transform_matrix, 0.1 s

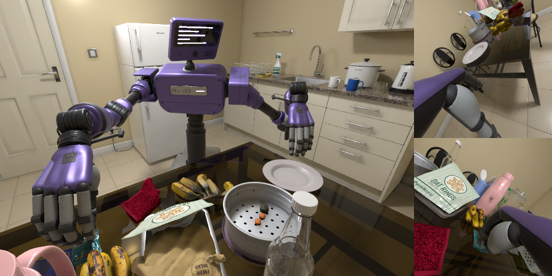R 1213 -46 794, 25 13 -96, 85 44 28, 0, tips 35 101 203, 36 123 219, 7 123 219, -22 124 213, -48 127 191. L 433 672 733, 0 1 -100, -100 0 0, 168, tips 26 18 216, 37 -182 218, 7 -183 219, -22 -184 213, -49 -181 180. Camera 1572 362 1272, -89 -15 -42, -17 99 0
right matrix: -0.463 0.850 0.252 1.213 0.886 0.444 0.131 -0.046 -0.001 0.284 -0.959 0.794; gripper: 0.000; thumb: 0.035 0.101 0.203; index: 0.036 0.123 0.219; middle: 0.007 0.123 0.219; ring: -0.022 0.124 0.213; little: -0.048 0.127 0.191
left matrix: 0.004 -1.000 -0.003 0.433 -1.000 -0.004 0.006 0.672 -0.006 0.003 -1.000 0.733; gripper: 0.168; thumb: 0.026 0.018 0.216; index: 0.037 -0.182 0.218; middle: 0.007 -0.183 0.219; ring: -0.022 -0.184 0.213; little: -0.049 -0.181 0.180

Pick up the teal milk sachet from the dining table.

right matrix: -0.462 0.844 0.273 1.221 0.887 0.439 0.142 -0.044 0.000 0.307 -0.952 0.776
left matrix: 0.003 -1.000 -0.006 0.434 -1.000 -0.003 0.004 0.672 -0.004 0.006 -1.000 0.733
